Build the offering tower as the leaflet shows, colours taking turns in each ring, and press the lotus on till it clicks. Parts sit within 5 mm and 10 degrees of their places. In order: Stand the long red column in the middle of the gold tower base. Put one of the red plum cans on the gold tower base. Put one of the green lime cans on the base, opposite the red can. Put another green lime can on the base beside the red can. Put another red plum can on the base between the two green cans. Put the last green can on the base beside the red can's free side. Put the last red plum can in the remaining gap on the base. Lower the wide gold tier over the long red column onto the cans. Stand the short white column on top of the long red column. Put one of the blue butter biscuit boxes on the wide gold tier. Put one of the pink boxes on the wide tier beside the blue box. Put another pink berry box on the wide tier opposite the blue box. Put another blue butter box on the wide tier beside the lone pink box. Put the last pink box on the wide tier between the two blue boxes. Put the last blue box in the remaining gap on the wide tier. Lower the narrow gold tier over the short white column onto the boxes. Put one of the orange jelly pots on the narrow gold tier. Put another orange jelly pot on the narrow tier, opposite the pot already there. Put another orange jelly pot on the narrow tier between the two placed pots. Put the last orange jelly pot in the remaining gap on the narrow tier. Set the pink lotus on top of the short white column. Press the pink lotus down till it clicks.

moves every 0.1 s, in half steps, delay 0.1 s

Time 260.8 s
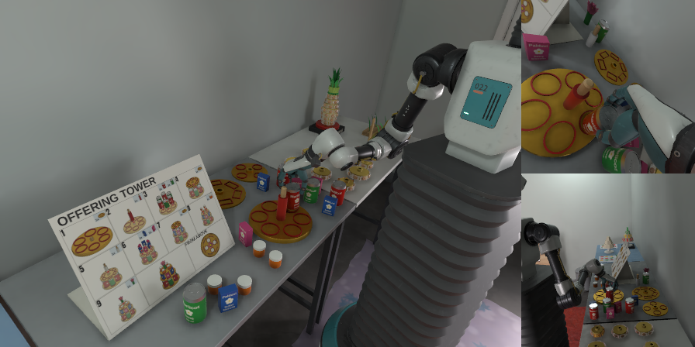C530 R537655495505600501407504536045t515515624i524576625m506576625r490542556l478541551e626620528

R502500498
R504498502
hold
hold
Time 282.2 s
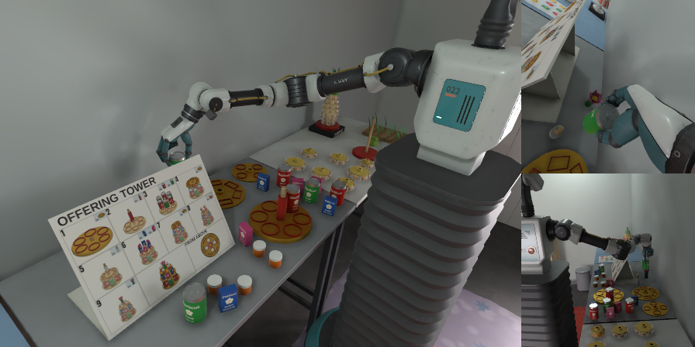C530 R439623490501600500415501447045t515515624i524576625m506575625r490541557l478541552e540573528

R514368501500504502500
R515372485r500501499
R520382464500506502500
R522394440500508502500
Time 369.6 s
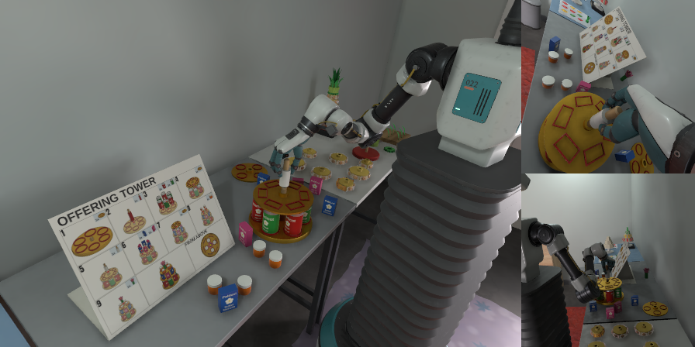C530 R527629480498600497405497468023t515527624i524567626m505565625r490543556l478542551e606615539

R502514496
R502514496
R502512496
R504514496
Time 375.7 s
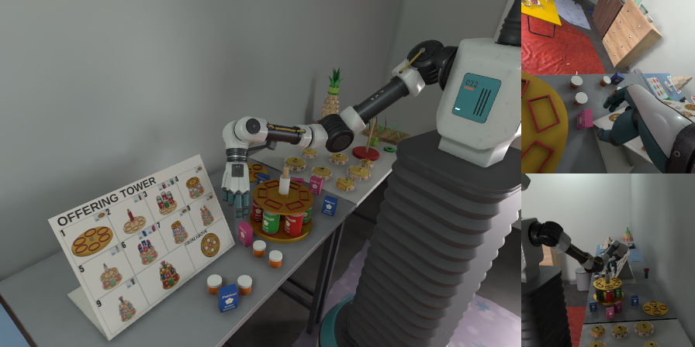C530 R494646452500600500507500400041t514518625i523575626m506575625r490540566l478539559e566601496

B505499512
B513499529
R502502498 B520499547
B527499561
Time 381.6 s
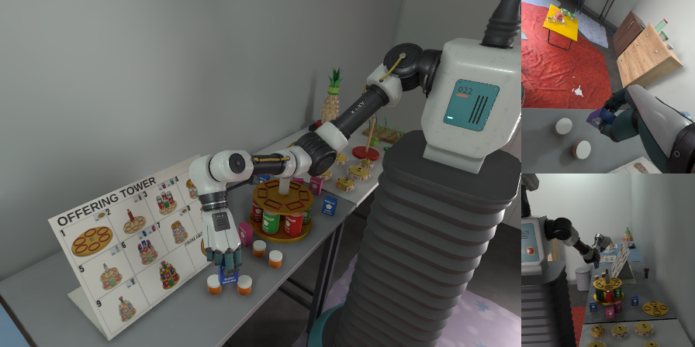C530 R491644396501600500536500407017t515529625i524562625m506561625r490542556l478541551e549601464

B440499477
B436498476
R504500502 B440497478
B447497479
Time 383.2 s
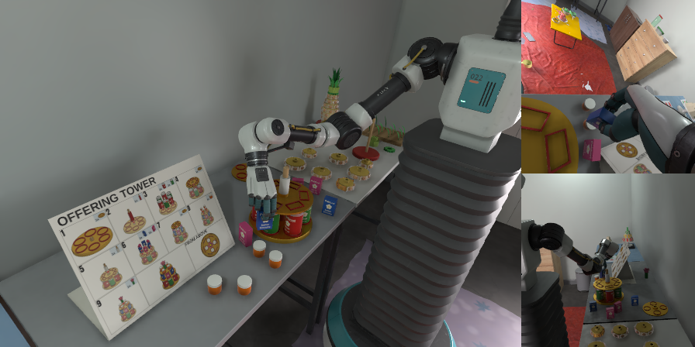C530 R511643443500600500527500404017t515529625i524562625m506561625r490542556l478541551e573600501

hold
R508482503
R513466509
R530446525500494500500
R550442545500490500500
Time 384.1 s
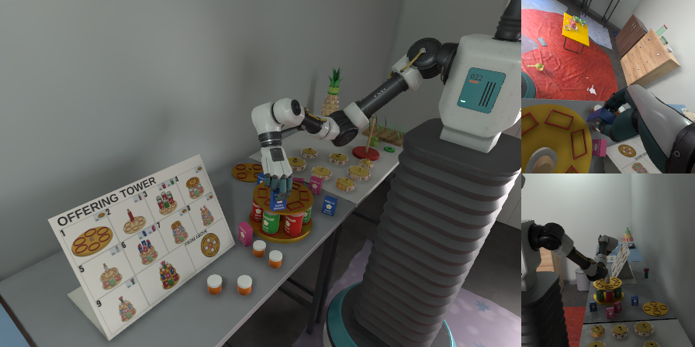C530 R525630455499600500537501407017t515529625i524562625m506561625r490542556l478541551e576605524

R562514550500486498500
R537522530500492498500
R519518512
hold
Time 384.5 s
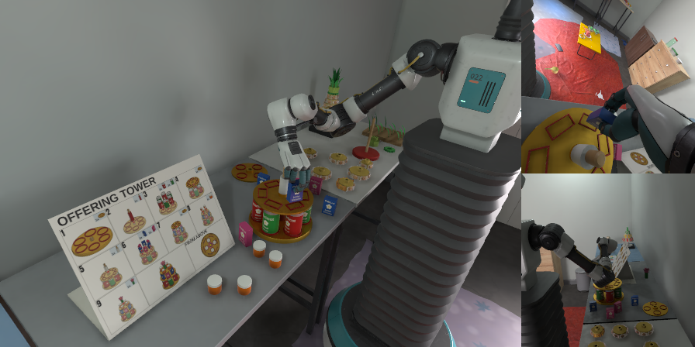C530 R535632464500600500544501410017t515529625i524562625m506561625r490542556l478541551e578605535

hold
hold
R506508499504492502500
R506512497505488507500
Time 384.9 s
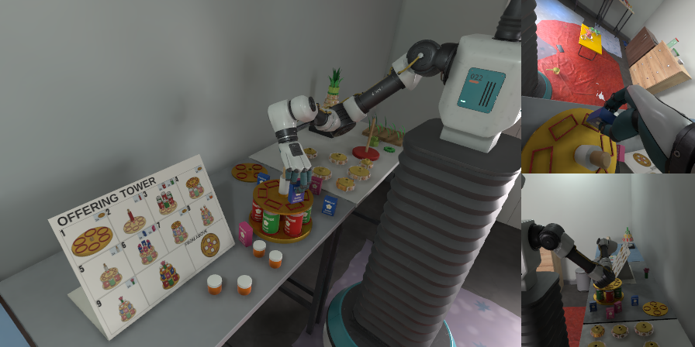C530 R535633464500600501545501411017t515529625i524562625m506561625r490542556l478541551e579605536

R507514495505488507500
R504512496
R504508500
hold
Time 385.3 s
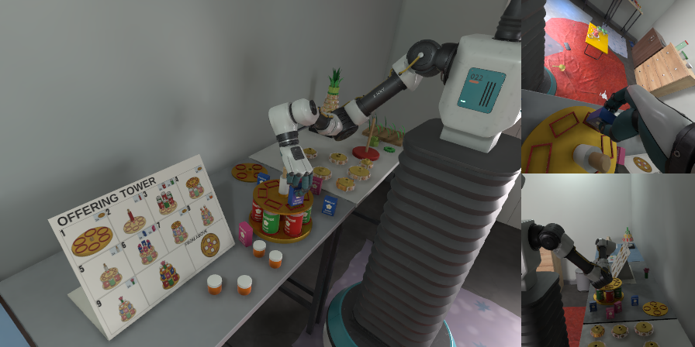C530 R536635464497600503550504414017t515529625i524562625m506561625r490542556l478541551e580607532

hold
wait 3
R502502498
R502506498500502498500
R502508498
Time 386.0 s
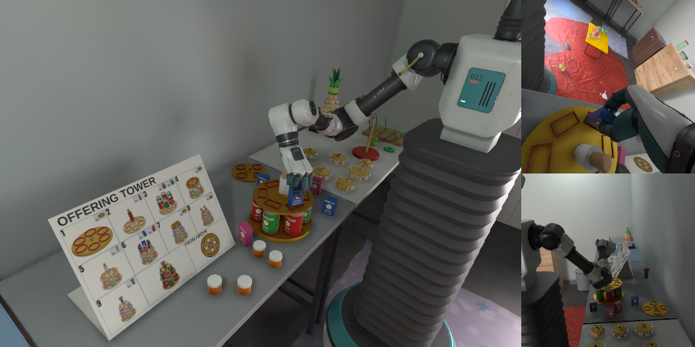C530 R536636464498600503550504413017t515529625i524562625m506561625r490542556l478541551e580607532

R504508500
R504506500
R504506500
hold
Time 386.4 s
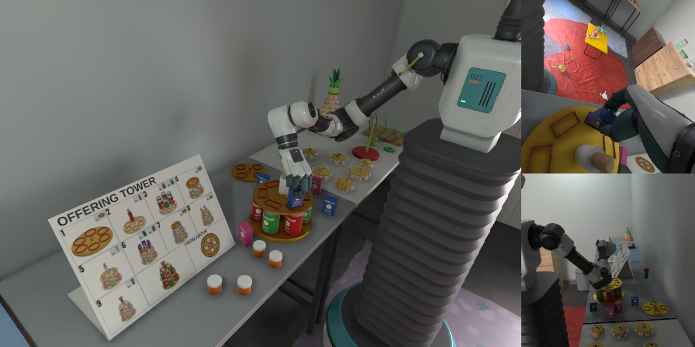C530 R536637464498600503549504413017t515529625i524562625m506561625r490542556l478541551e581608532

hold
R504500500
hold
Rt500506499i500498500m500497499
Rt501500500i500499500m500499500
Rt500498500i500502500m500502500
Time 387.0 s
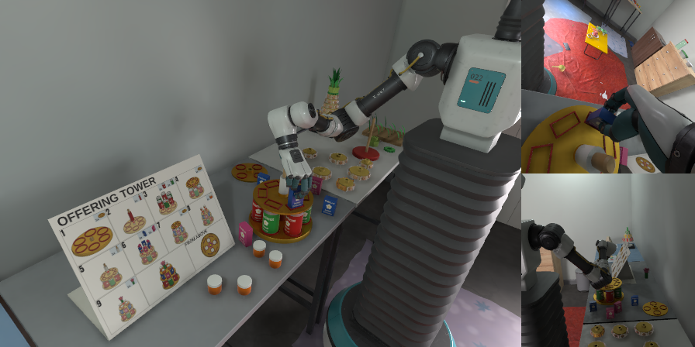C530 R536637464498600503549504413018t516529625i524562625m506562626r490542556l478541551e581608532

Rt500496500i500504500m500504500
Rt500491500i500511500m500512500r500499502l500499501
Rt500493500i500508500m500510500r501497503l501497503
Rt500496500r500499506l501498505
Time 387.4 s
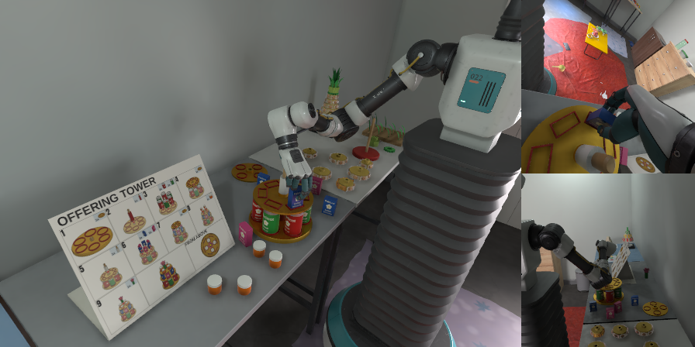C530 R536637464498600503549504413036t516521625i524571625m506572626r490540558l478540552e581608532

Rt499500500i500501500m500501500r500500504
Rr500499503l501500503
Rr500500502l500500502
R502492500r500500502l500500502
R502478500500502502500r500500502l500500502
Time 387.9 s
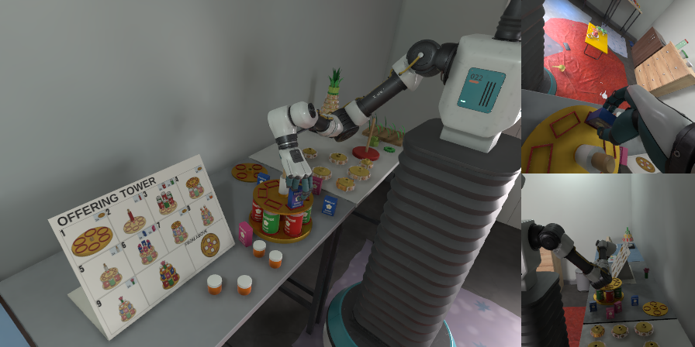C530 R536637464498600503549504413037t515521625i524572625m506573626r490539563l479539557e581608532

R496458498500510504500r500500502
R488444495501520506500
R479446490501528508500r500501501
R473464487501536508500l500500501
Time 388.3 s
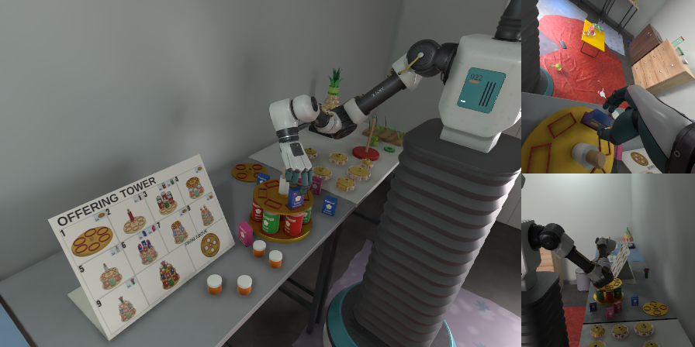C530 R534629463496600504542505409037t515521625i524572625m506573626r490540565l478539559e578605533

R469484485503538510500
R469498485503540510500
R469504485505540513500
R471512487505540511500
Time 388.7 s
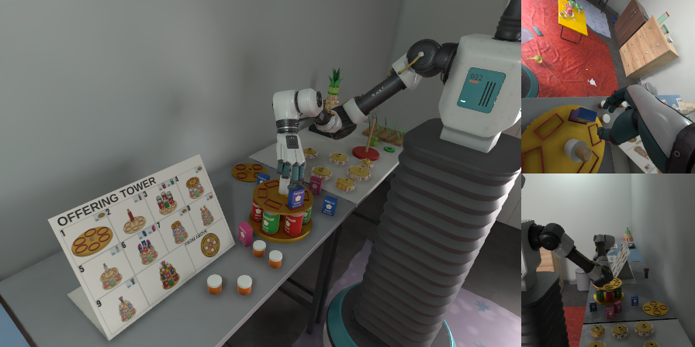C530 R528626461492599507521508403037t515521625i524572625m506573626r490540566l478539560e578606531

R469516487507538511500
R469520487507538511500
R469522485507538511500
R467526485507540511500
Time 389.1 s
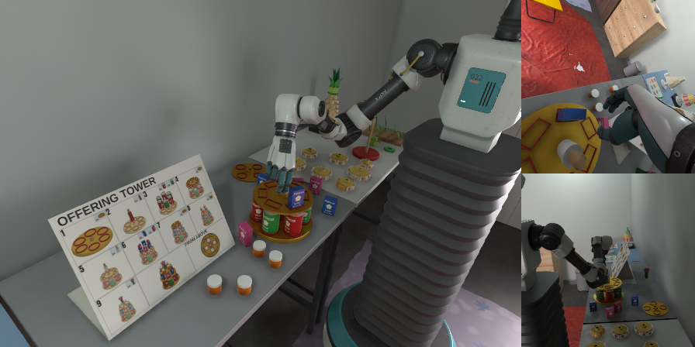C530 R521629459488598514492513401037t515521625i524572625m506573626r490540566l478539560e583611520

R467528485507540509500
R467528485509540509500
R467528485509538509500
R467530485511538509500
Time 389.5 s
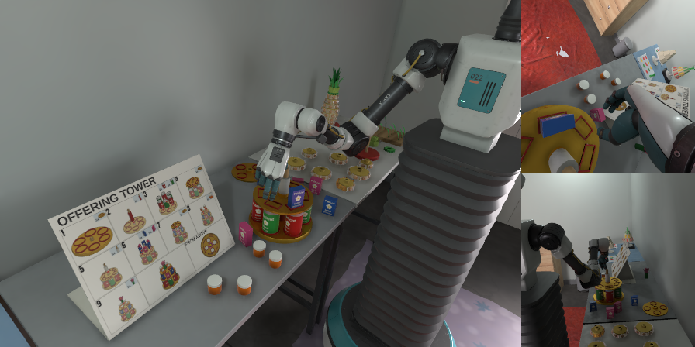C530 R514633456487597522466517407037t515521625i524572625m506573626r490540566l478539560e587613509

R467530485511538507500
R469530485512538505500
R467532485510538505500
R467534485510538505500
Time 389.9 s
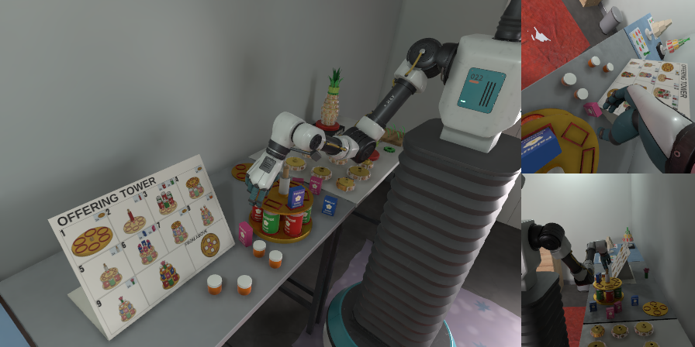C530 R507639454491594532444521420037t515521625i524572625m506573626r490540566l478539560e588612498

R465536485512538505500
R465540485512538505500
R471540487510532503500
R481538492508522503500
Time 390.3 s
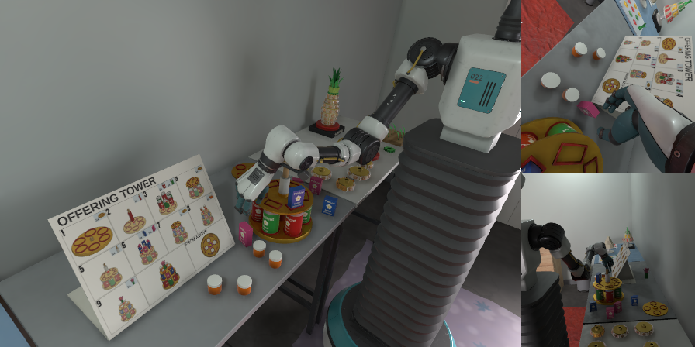C530 R500646451498592540426525438037t515521625i524572625m506573626r490540566l478539560e586607488

R490528495504514502500
R498516498502506502500
hold
hold
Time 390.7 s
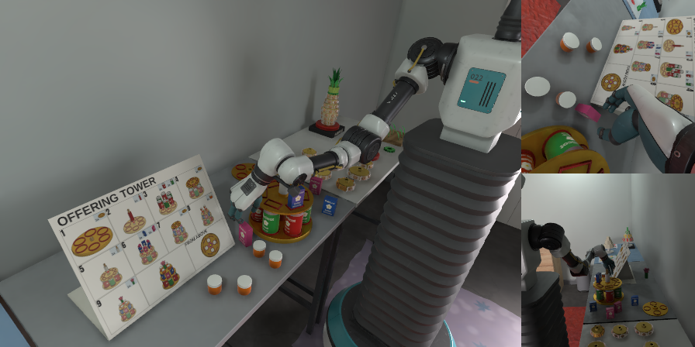C530 R498651450500591542420526445037t515521625i524572625m506573626r490540566l478539560e585605485

R502524502
R502550502500498500500
R504566504
R504560502
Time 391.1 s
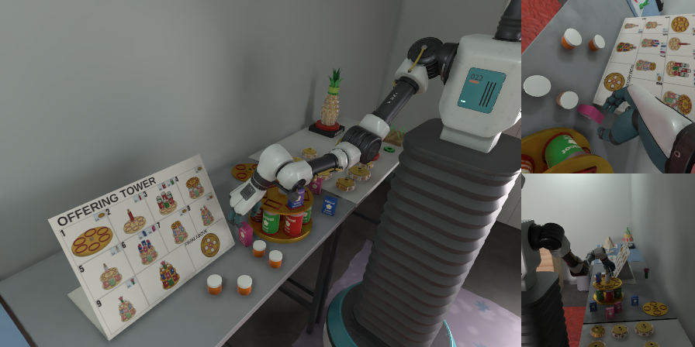C530 R498658451500591542421526445037t515521625i524572625m506573626r490540566l478539560e585605485

R504552502
R504544500
R504528500
hold
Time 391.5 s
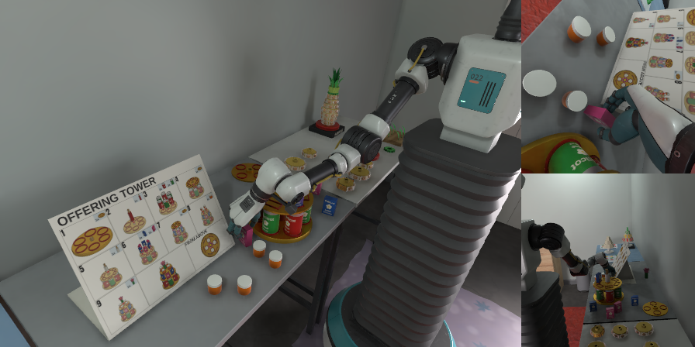C530 R498666451500591542421526445037t515521625i524572625m506573626r490540566l478539560e585604484

hold
hold
Rt500507499i500495500m500494499
hold
Rt500506500i500495500m500494500
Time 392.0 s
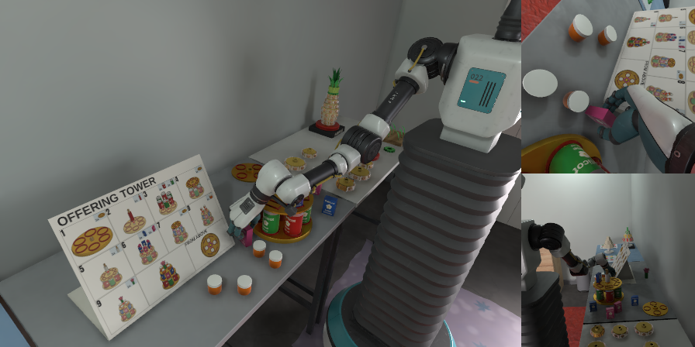C530 R498666451500591542421526444030t515524624i524570625m506570625r490540566l478539560e585604484

Rt500504500i500495500m500495500
Rt500503500i500495500m500495500
Rt500504500i500495500m500495500
Rt500499500i499500500m500498500
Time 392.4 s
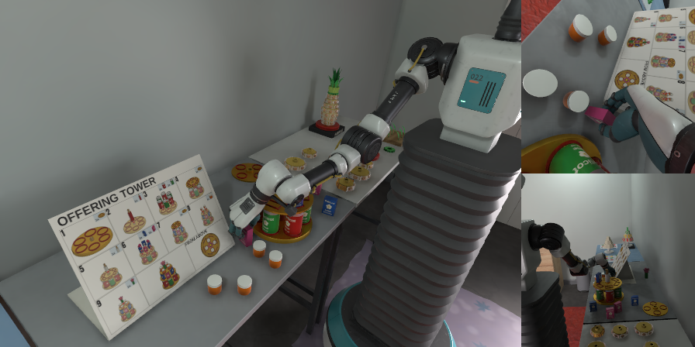C530 R498666451500591542421526444021t515528625i524564626m506563626r490540566l478539560e585604484

Rt501505499i499498499m500499499l501500499
Rt501510497i499496498m500497498r500500498l501501498
Rt501513497i500494499m500496498r500500497l501500497
R504496500i500494499m499495498r500500497l501500497
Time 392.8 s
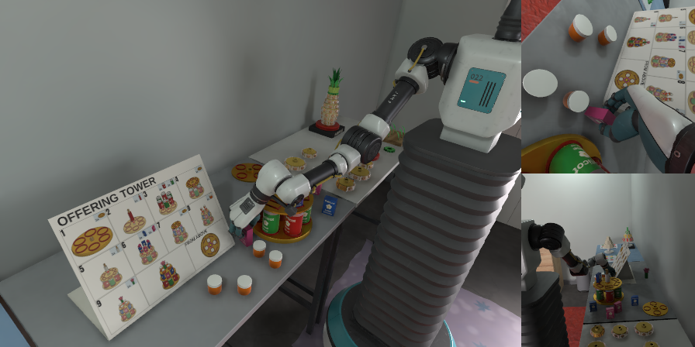C530 R498666451500591542421526444018t515530624i524564625m507563625r490540564l479539558e585604484

R504488500m499494498r500500497
R504476502i499493498r500500497l500500498
R504460502r500500497l500500498
R504452500
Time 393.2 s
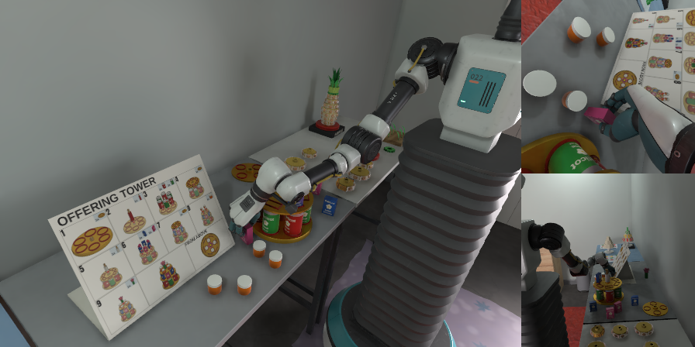C530 R498663451500591542421526444018t515530624i524563626m506563625r490540560l479539555e586605485

R502450500i499494498m500495498r500501497l500501498
R502462500
R502478500
R504492500r499501498l500501498
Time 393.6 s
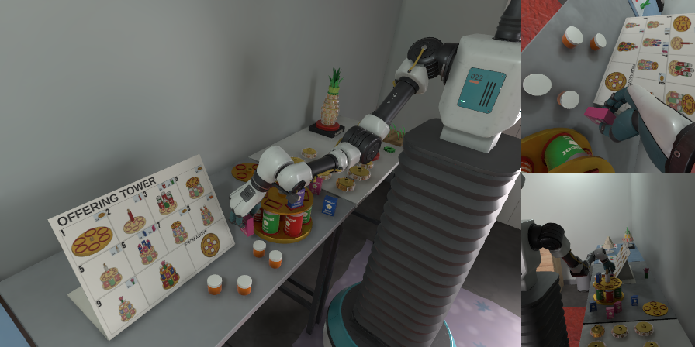C530 R498655451500591542421526444018t515530624i524563625m506563625r490541558l479540553e585605486

hold
hold
R504486500500498500500r500502499l500501499
R506466503500496500500
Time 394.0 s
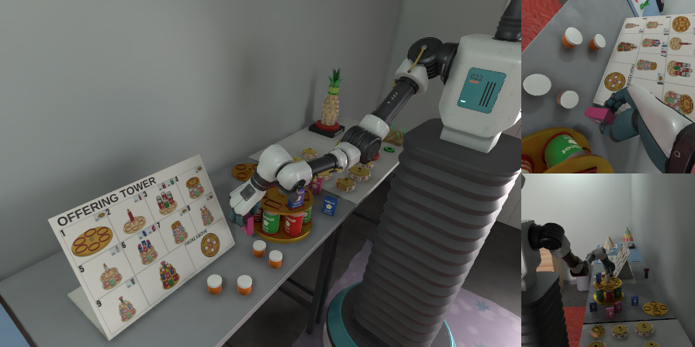C530 R498655451500591542421526444018t515530624i524563625m506563625r490542556l478541551e585605486

R512434505500494500500
R521414510500490502500
R534404519498484504500
R551414529498476504500
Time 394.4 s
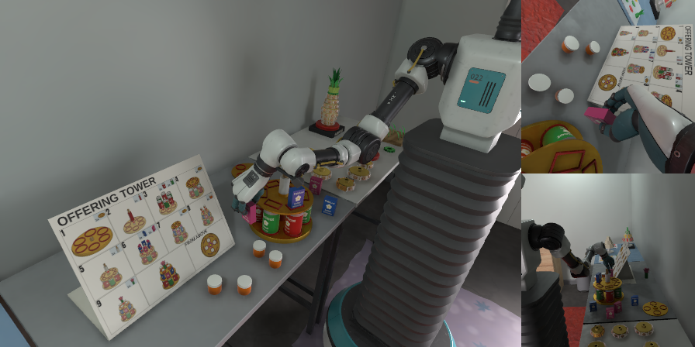C530 R501640453496591541424524439018t515530624i524563625m506563625r490543556l478542551e586607489

R567436538498468504500
R574458543498462504500
R574482543496464504500
R567496538496468504500
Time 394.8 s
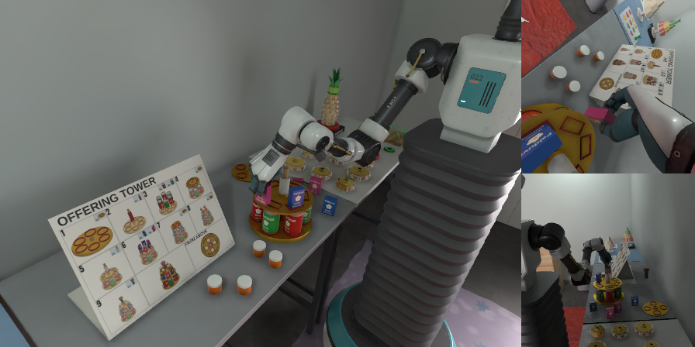C530 R512631460484592537439520424018t515530624i524563625m506563625r490543556l478542551e592615501

R550512529498476502500
R531520517498484500500
hold
R508508501
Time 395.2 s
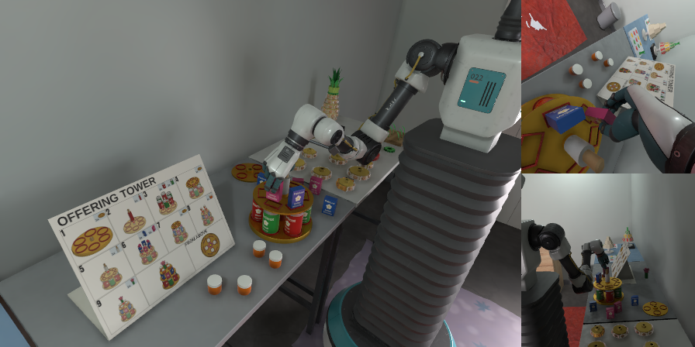C530 R519633464479592533448519416018t515530624i524563625m506563625r490543556l478542551e596619511

R504502500
hold
hold
hold
hold
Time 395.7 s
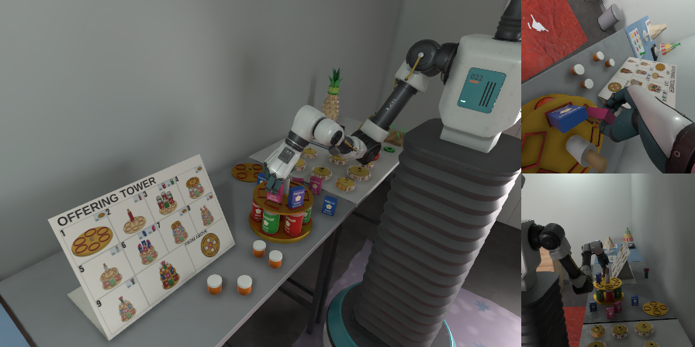C530 R519633464480592533448519416018t515530624i524563625m506563625r490543556l478542551e596619511

R502502498
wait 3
R502506498500502500500
R502512498500504500500
R502514498
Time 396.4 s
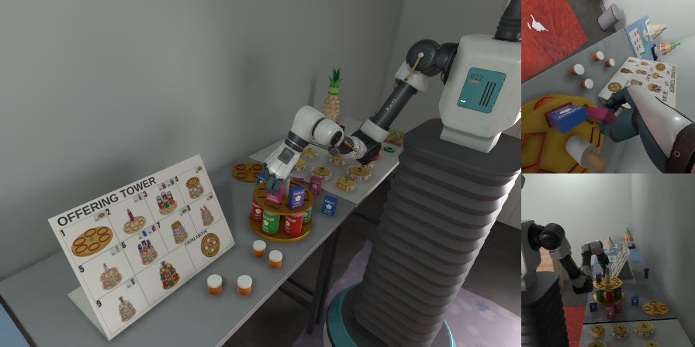C530 R518634464480592533448519417018t515530624i524563625m506563625r490543556l478542551e597619511

R502514498
hold
hold
hold
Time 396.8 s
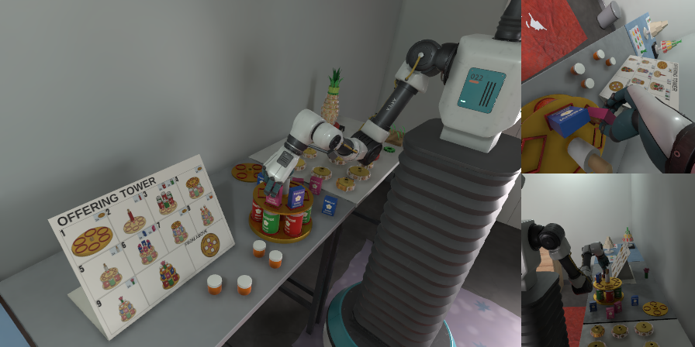C530 R518636464480592534447519417018t515530624i524563625m506563625r490543556l478542551e597619511

R504500498500502502500
R506502501
R506504501
R504506500
R504506500
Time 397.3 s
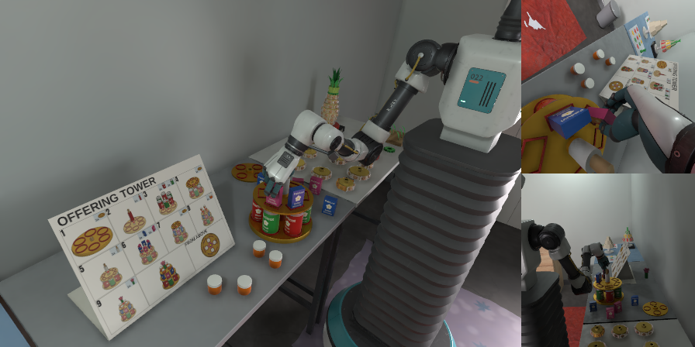C530 R518637464480592534446518418018t515530624i524563625m506563625r490543556l478542551e598620511

R504508498
R504508498
hold
hold
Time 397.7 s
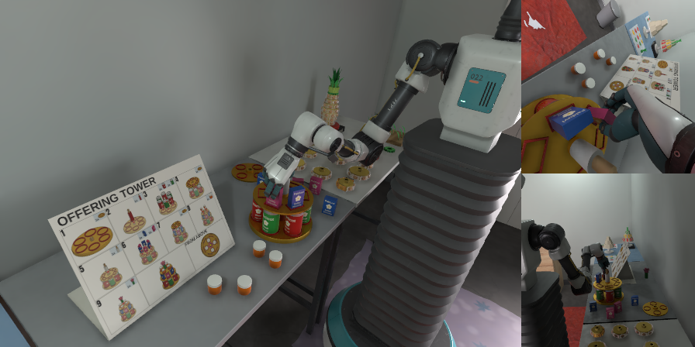C530 R519638464480592534446518418018t515530624i524563625m506563625r490543556l478542551e599620511

hold
Rt500508498i499495499m500496499
Rt500503500i500498500m500499500
Rt500499500i500501500m500501500
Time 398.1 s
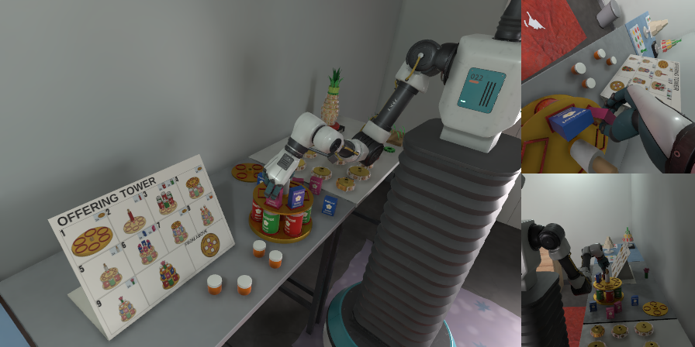C530 R519638464480592534446518418019t514529624i524563626m506563626r490543556l478542551e599620511

Rt500497500i500503500m500503500
Rt500495500i500505500m500505500
Rt501491500i500509500m500509500r500498504l500498504
Rt501494500i500507500m500507500l500499503
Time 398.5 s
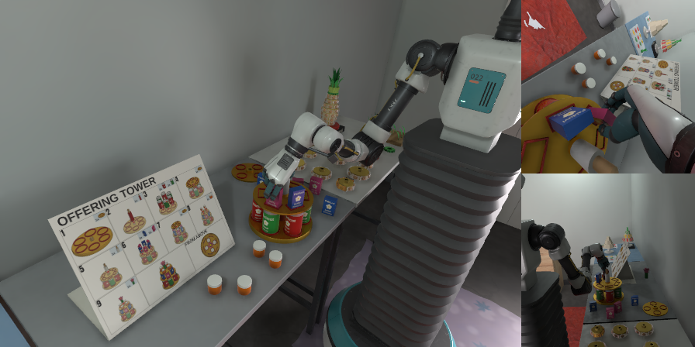C530 R519638464480592534446518418030t515524625i524569626m506569626r490543557l478541552e599620511

Rr500498507l501498506
Rr500499504l501500503
Ri499500500r500500504l500500503
R504498500r500500502l500500502
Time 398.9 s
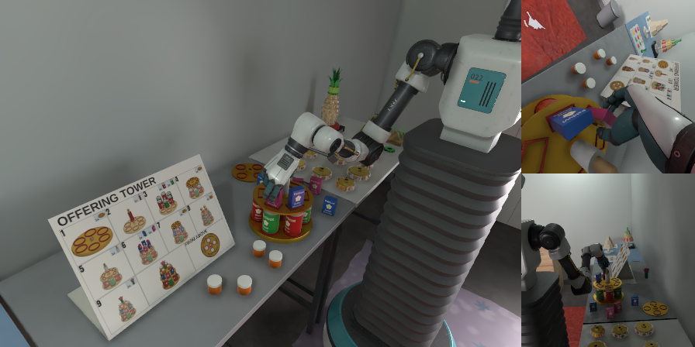C530 R519638464480592534446518418038t515520625i524573626m506573626r490541563l478540557e599620511

R504486500r500500502
R506470501500498500500r500500502
R512442501498494500500l501500501
R522424504496492498500r500499501
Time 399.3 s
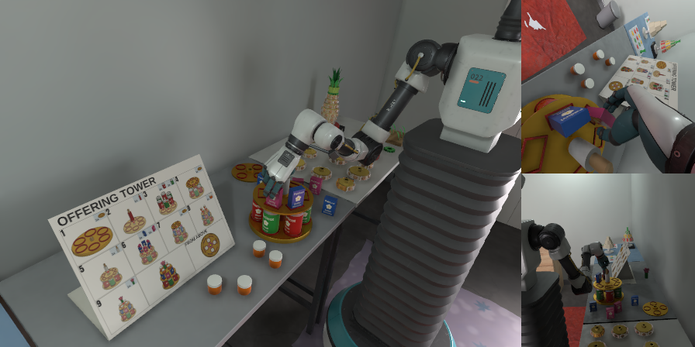C530 R519633464480592533447518417038t515520625i523573626m506573626r490541566l478540559e597619511

R537424510494488495500
R553440515493484493500l500499501
R572468521489478491500
R584490524487474489500
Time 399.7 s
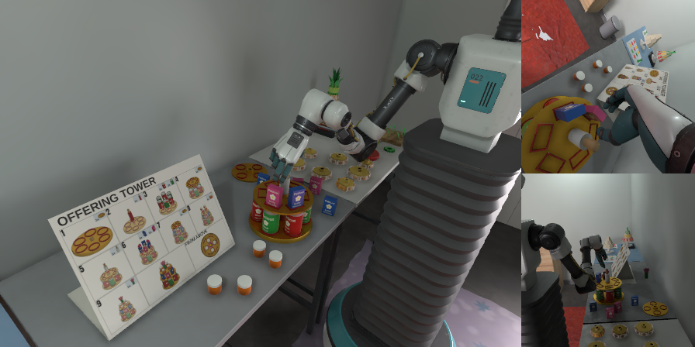C530 R527621466480594526456515411038t515520625i523573626m506573626r490540566l479539560e594618518

R592508527485472489500
R590514525487472487500
R573516517489478489500
R551512509493484491500
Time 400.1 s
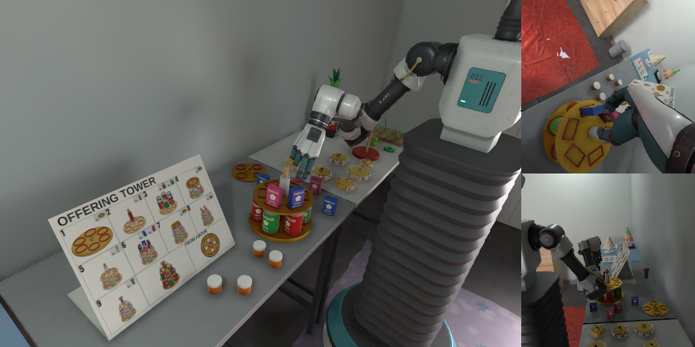C530 R543622471483597516473511404038t515520625i523573626m506573626r490540566l479539560e594613544

R530508501495492493500
R514506497498496496500
hold
hold
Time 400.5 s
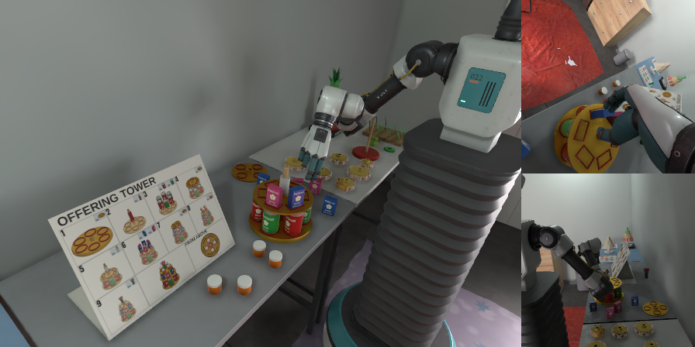C530 R546623471485598513477509403038t515520625i523573626m506573626r490540566l479539560e593610550

hold
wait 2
R505502494
hold
hold
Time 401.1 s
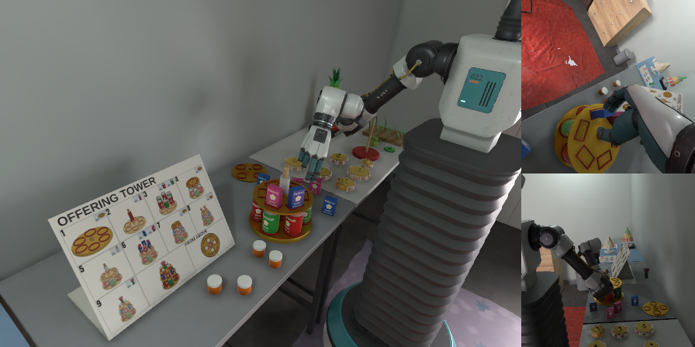C530 R546624471485598513477510403038t515520625i523573626m506573626r490540566l479539560e593610550

hold
B499500499
B494499490
B485496473
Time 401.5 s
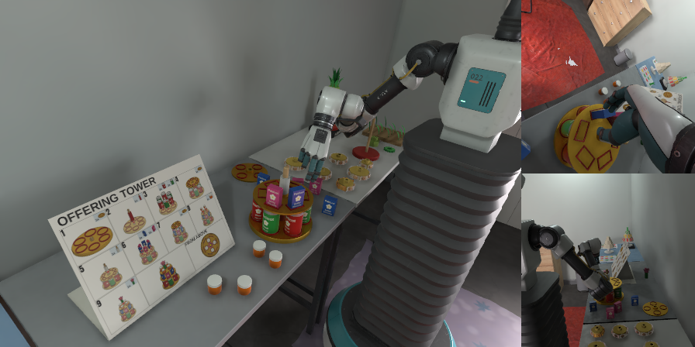C530 R546624471485598513477510403038t515520625i523573626m506573626r490540566l479539560e594610549

B474494454
B465493441
B461493435
B462493437
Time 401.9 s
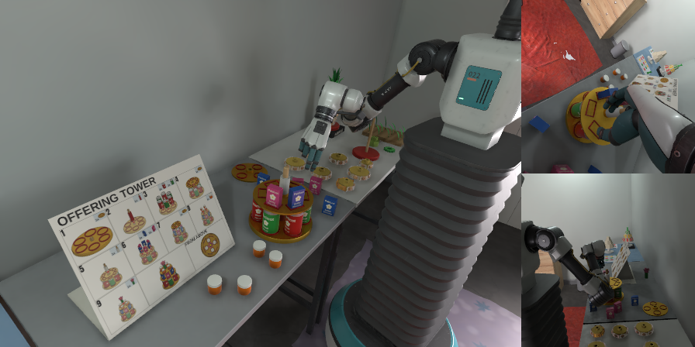C530 R551624498487598515464510407038t515520625i523573626m506573626r490540566l479539560e612610572

B469493446
B478495461
B489498480
hold
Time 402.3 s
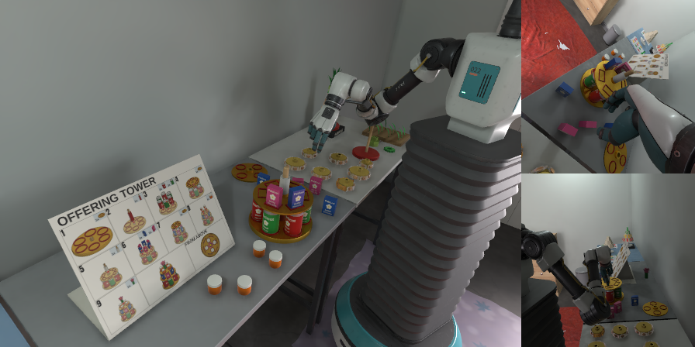C530 R561624524489598516451509413038t515520625i523573626m506573626r490540566l479539560e628611585

hold
hold
hold
hold
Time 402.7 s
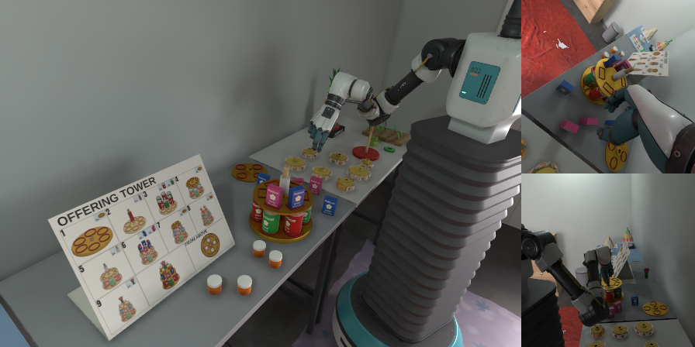C530 R561624523490598517451510413038t515520625i523573626m506573626r490540566l479539560e628610585

hold
hold
hold
R504518500498500498500
